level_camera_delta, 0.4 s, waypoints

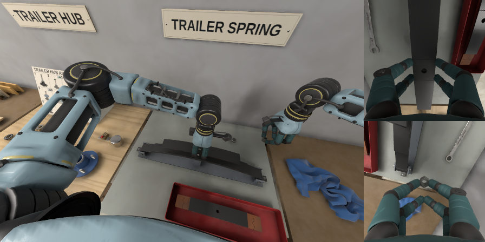R 358 417 266, 0 100 0, -5 0 100, 12, tips 19 -14 130, 19 14 130, -19 5 127, -19 -7 128. L 74 455 239, 0 100 0, -23 0 -97, 39, tips 19 27 131, 19 -28 131, -19 -28 131, -19 27 131. Base. Camera 609, 0 76 65, 100 0 0

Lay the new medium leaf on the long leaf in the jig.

R500500500500500500488t500508497i499486494m500495497r500507497 L500507498499501500485t500479493i500530489m500530489r500471489
